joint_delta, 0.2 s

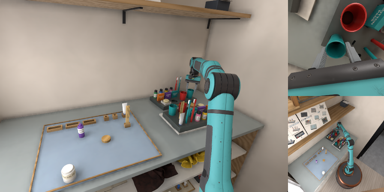R joints 32 25 71 0 84 13, 774 -451 98, 0 0 -100, 71 71 0, 51. Camera -88 405 557, 81 -41 -42, -43 -90 5

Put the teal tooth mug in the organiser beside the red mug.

R500500505500494500497
